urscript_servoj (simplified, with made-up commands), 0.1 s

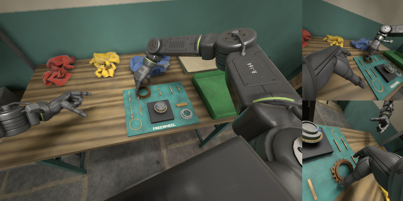R joints 89 37 -111 71 138 -64 -91, 537 -160 67, -1 1 -100, -29 96 2, 54, tips 13 -6 104, 13 84 105, 5 37 62, -8 34 55, -18 33 50. L joints 101 58 -128 114 14 9 134, 472 90 150, -24 -81 -54, -96 29 -1, 61, tips 13 11 103, 13 -89 104, 5 -37 63, -8 -33 56, -18 -33 50. Torso joints 702. Base. Head -23 54. Camera 121 -28 562, 53 -23 -81, -39 -92 0
right: servoj([1.5495, 0.6492, -1.9427, 1.2361, 2.4050, -1.1204, -1.5951])
right: rq_move(83)
right: set_thumb([0.013, -0.006, 0.104])
right: set_index([0.013, 0.084, 0.105])
right: set_middle([0.005, 0.037, 0.062])
right: set_ring([-0.008, 0.034, 0.055])
right: set_little([-0.018, 0.033, 0.050])
left: servoj([1.7629, 1.0140, -2.2362, 1.9872, 0.2367, 0.1526, 2.3395])
left: rq_move(63)
left: set_thumb([0.013, 0.011, 0.103])
left: set_index([0.013, -0.089, 0.104])
left: set_middle([0.005, -0.037, 0.063])
left: set_ring([-0.008, -0.033, 0.056])
left: set_little([-0.018, -0.033, 0.050])
set_torso([0.702])
set_base([0.000, 0.000, 0.0000])
set_head([-0.3994, 0.9491])

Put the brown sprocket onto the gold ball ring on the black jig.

right: servoj([1.5486, 0.6391, -1.9405, 1.2226, 2.4021, -1.1270, -1.6028])
right: set_thumb([0.013, -0.007, 0.104])
right: set_index([0.013, 0.085, 0.105])
right: set_little([-0.017, 0.032, 0.050])
left: servoj([1.7622, 1.0138, -2.2359, 1.9863, 0.2368, 0.1535, 2.3395])
left: rq_move(62)
left: set_thumb([0.013, 0.010, 0.103])
left: set_ring([-0.009, -0.033, 0.056])
